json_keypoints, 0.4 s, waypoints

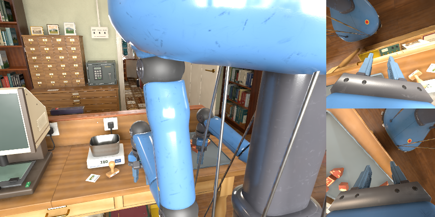R 360 -52 92, 3 1 -100, -88 47 -3, 54. L 270 248 95, 0 0 -100, 49 87 0, 42. Base. Camera -392 330 642, 91 -23 -34, -25 -97 0
{"right": {"points": [356.1, -53.5, 211.7, 392.9, -69.8, 92.7, 327.5, -35.2, 90.8]}, "left": {"points": [269.7, 247.7, 214.8, 284.9, 274.8, 94.8, 254.7, 220.6, 94.8]}, "base": [0.0, 0.0, 0.000]}

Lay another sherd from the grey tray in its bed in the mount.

{"right": {"points": [423.4, 84.8, 210.2, 459.7, 81.3, 90.0, 386.1, 88.5, 90.3]}, "left": {"points": [269.7, 248.1, 214.7, 284.8, 275.1, 94.7, 254.7, 220.8, 94.7]}, "base": [-0.1, -0.2, 0.000]}
